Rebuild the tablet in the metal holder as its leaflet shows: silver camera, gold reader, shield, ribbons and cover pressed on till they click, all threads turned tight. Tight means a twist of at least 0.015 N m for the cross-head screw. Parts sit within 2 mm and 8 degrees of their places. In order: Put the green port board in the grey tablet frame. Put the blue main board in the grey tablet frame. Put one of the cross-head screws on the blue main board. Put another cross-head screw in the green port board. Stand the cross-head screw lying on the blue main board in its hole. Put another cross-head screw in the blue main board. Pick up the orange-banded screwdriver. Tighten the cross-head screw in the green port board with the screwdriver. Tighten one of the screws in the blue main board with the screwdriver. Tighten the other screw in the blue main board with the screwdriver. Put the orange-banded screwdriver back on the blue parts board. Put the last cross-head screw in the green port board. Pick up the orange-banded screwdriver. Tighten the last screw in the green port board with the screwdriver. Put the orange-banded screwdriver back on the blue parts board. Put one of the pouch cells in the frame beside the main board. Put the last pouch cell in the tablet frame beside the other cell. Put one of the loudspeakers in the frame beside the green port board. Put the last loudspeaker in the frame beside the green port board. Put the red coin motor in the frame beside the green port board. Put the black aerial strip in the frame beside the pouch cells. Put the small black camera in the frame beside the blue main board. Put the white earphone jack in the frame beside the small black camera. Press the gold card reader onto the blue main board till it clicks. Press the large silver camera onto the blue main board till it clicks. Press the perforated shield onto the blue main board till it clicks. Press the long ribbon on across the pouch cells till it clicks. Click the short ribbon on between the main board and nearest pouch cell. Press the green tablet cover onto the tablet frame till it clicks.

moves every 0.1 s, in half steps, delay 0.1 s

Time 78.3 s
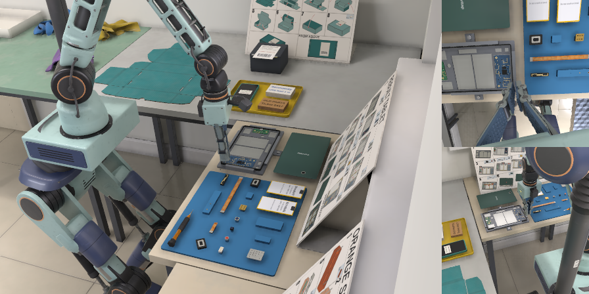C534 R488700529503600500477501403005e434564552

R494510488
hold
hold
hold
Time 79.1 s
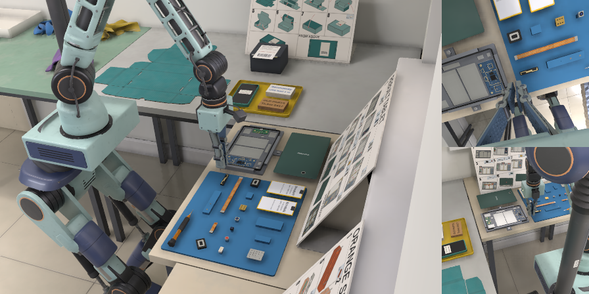C534 R487701527505600498450500413010e433564555

R497502505493556492500
R497502505493556492500
R496504503492556494500
R496506503491556496500
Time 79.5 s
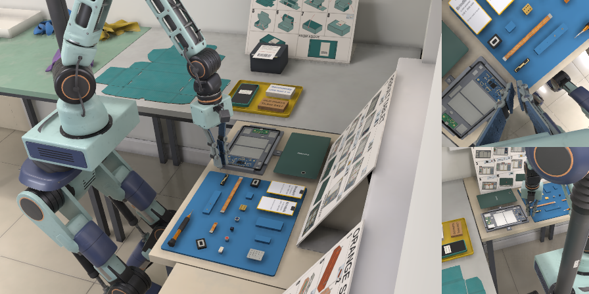C534 R486701528508599491418501443010e433564563

R497506505490556497500
R496506505490558497500
R498506504490558497500
R498506504489556499500
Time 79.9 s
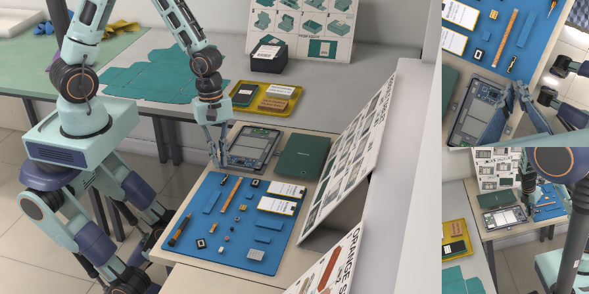C534 R486702529504598481401500483010e435569576

R498508504489556499500
R496508503489556499500e523544567
R498510504490548502500
R498510504493536501500
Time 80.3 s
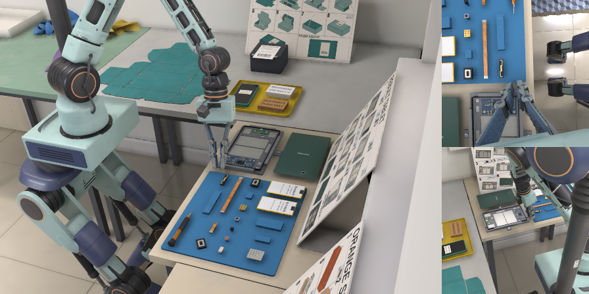C534 R485704530494596474403501525010e440577589

R499508502497520501500
hold
hold
R498500499500500500500
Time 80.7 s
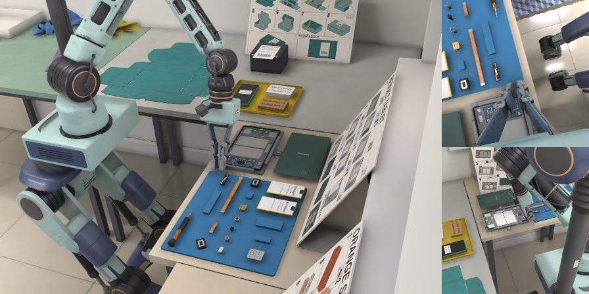C534 R485705531490596473407501537010e442580591

hold
R500504500
R502506501
R500506500
R499506502
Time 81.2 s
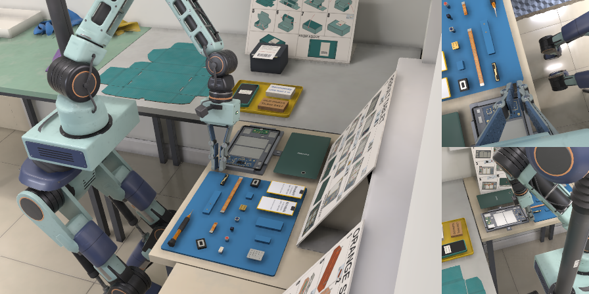C534 R485706531490596473407501537010e442580591

R497506501
hold
hold
R499500502
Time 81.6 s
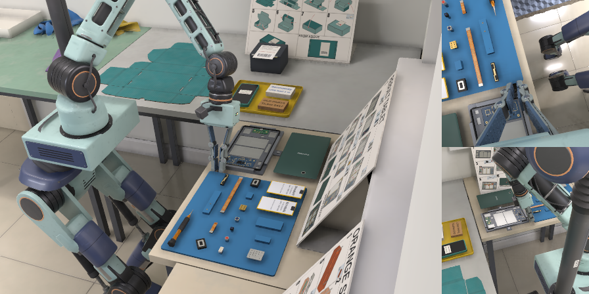C534 R485707531490596473407501537010e443581592

R497500501497500501500
R498500499495500502500
hold
R498500499497500501500
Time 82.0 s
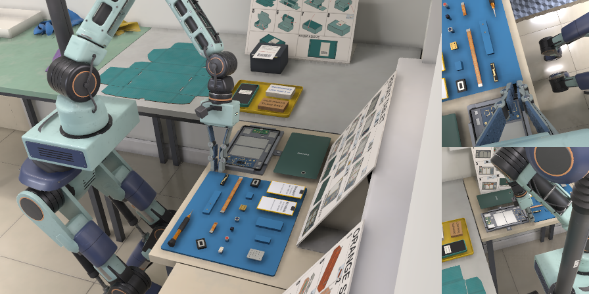C534 R484707531489595471407501537010e442582593

R498498499495500502500
R498500499495500502500
R498500499495500502500
hold
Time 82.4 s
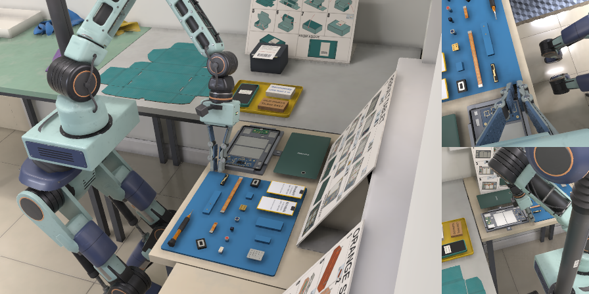C534 R484707530488594468407501537010e442584596

R500500500496500503500
R500500500496500503500
R500500500497500501500
hold
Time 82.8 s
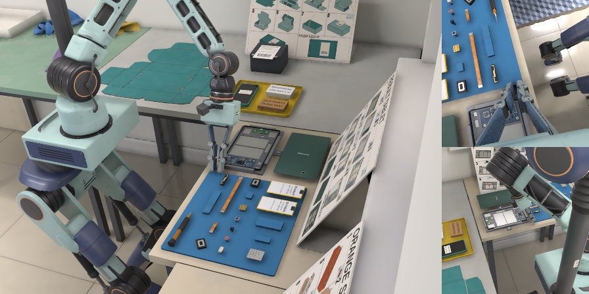C534 R484707530487593466407500537010e442585598

R501500498
hold
R503496499
R502492501
R500494500
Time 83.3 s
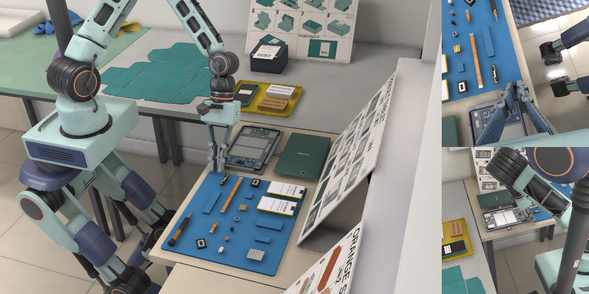C534 R484706530487593466407501537010e442585598

hold
hold
hold
R500500500497518501503
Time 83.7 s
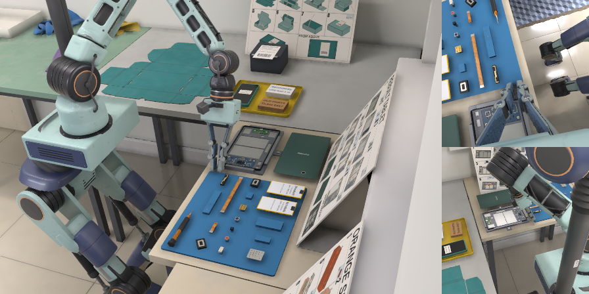C534 R484706530487593466407501537010e442584598

R499500502497534501503
R498502504497534501496
R496502503500524500500
R497502501500512500500
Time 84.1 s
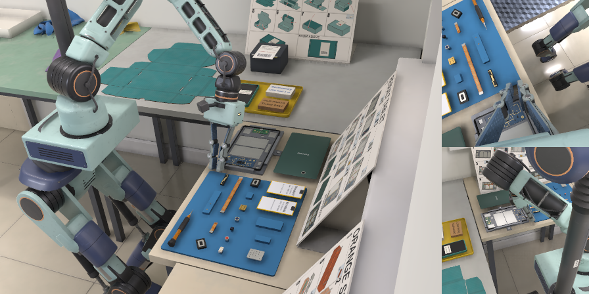C534 R484706531479592468418501557006e445589599

hold
hold
hold
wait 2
R500500500500500500504
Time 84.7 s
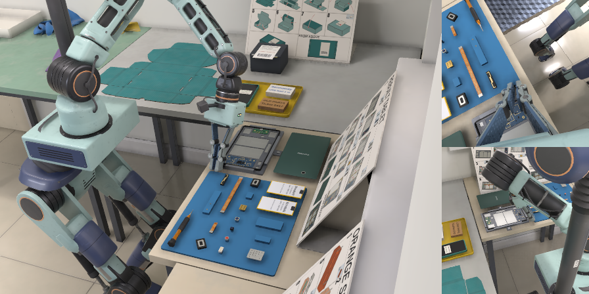C534 R484706531478592468419501558006e446589599

hold
hold
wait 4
R500500500500500500503
R500500500500500500503
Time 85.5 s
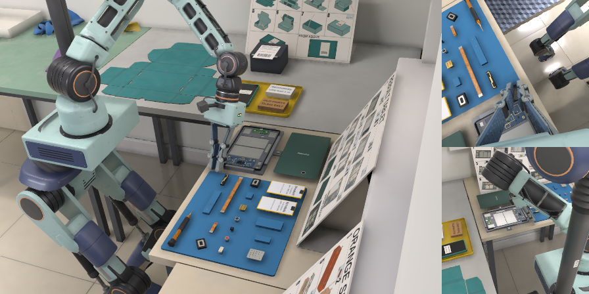C534 R484706531478592468419501558010e446589599

R500500500500500500503
R500500500500500500495
hold
hold
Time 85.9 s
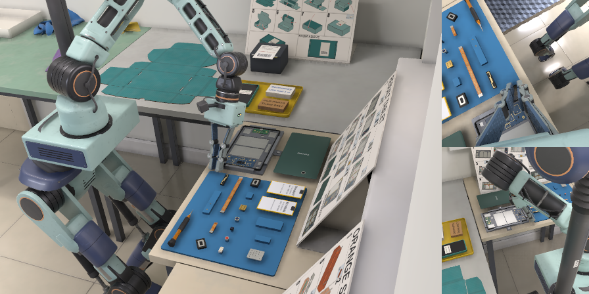C534 R484706531478592468419501558006e446589599

hold
hold
hold
R500500500500500500504
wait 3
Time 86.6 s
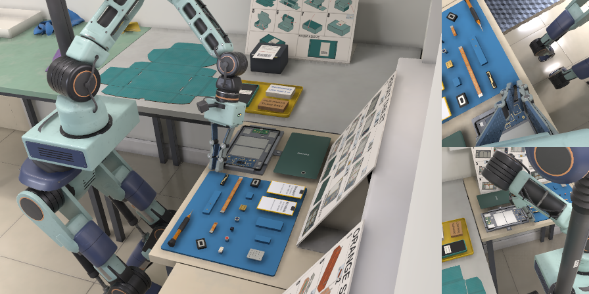C534 R484706531478592468419501558010e446589599

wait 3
R500500500500500500503
R500500500500500500503
R500500500500500500497
hold
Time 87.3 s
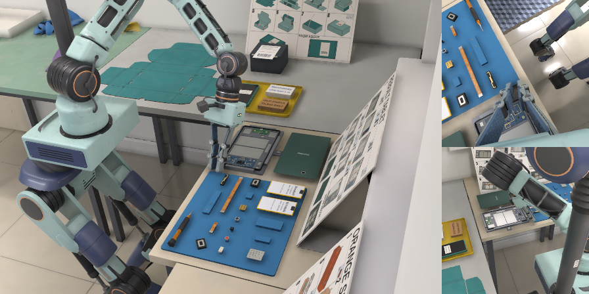C534 R484706531478592468419501558012e446589599

hold
hold
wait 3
R500500500502500501500
R500500500504500500500
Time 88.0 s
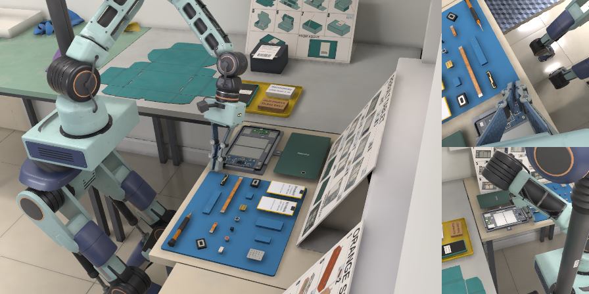C534 R484706531478592469419500558005e446589599

R500500500504500500500
hold
hold
hold
hold
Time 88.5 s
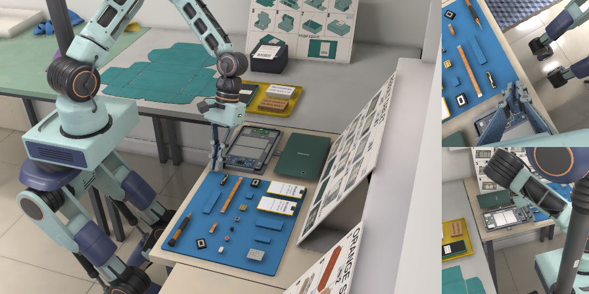C534 R484706531478593471419499558005e446589598

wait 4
R500502500
R500506500
R500508500
R500508500
R500506500
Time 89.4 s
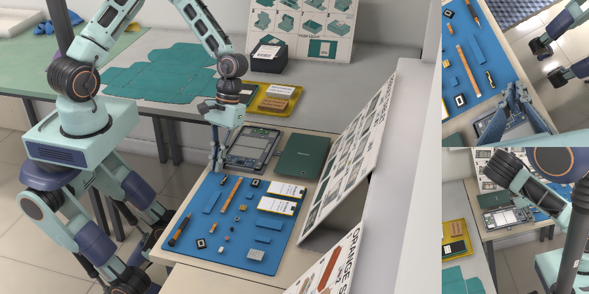C534 R484707531478593470419499558005e447589598

hold
hold
hold
hold
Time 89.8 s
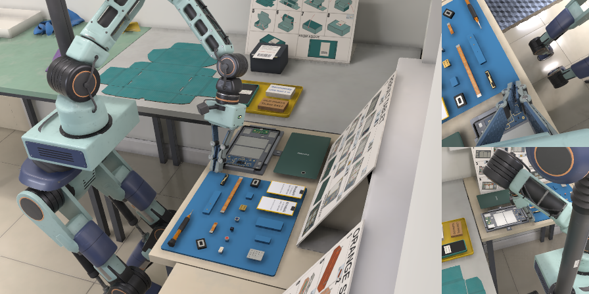C534 R484707531478593470419499558005e447589598

hold
hold
R499504502
hold
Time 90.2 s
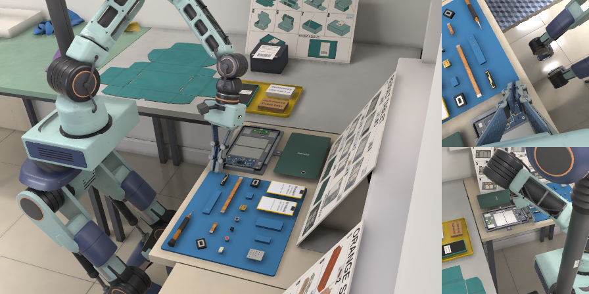C534 R484707531478593470419499558005e447589598

hold
R500502500
hold
R500500500
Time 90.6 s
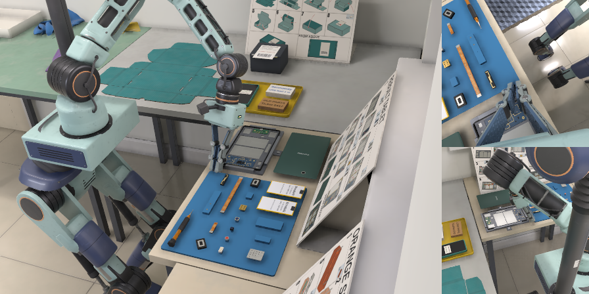C534 R484707531478593470419499558005e447589598

hold
R500496500
R500494500
R500492500
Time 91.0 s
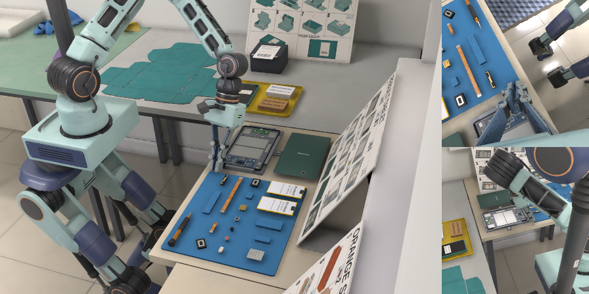C534 R484707531478593471419499558005e446589598

hold
hold
hold
hold
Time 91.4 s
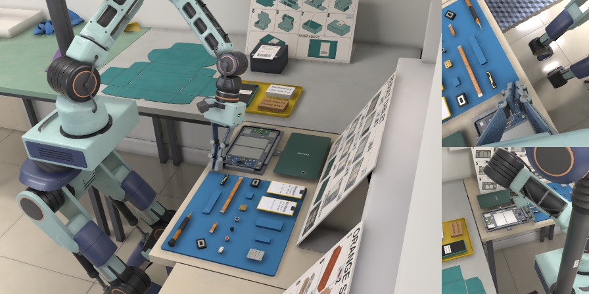C534 R484706531478593471419499558005e446588598

hold
hold
hold
hold
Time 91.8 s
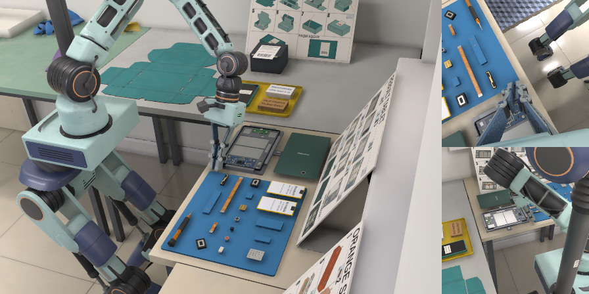C534 R484706531478593471419499558005e446588598

hold
hold
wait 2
R500506500503500499500
R500510500
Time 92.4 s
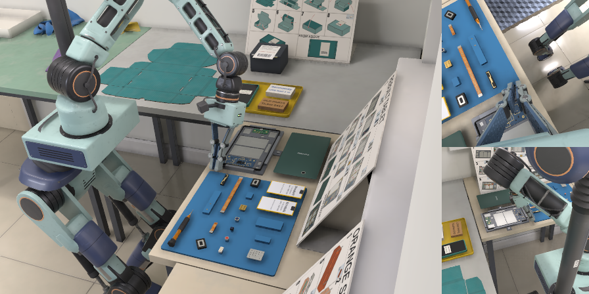C534 R484706531478593471419499558005e446588597

R500510500500500500500
R500506500
hold
hold
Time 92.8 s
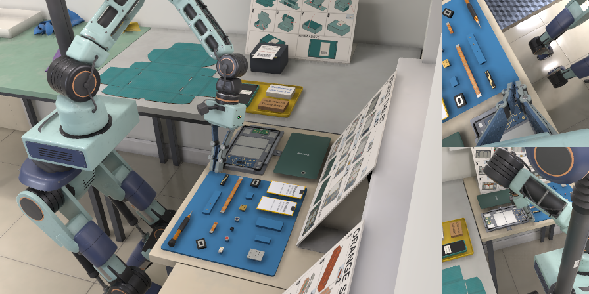C534 R484707531478593471419499558005e447589597

hold
hold
hold
hold
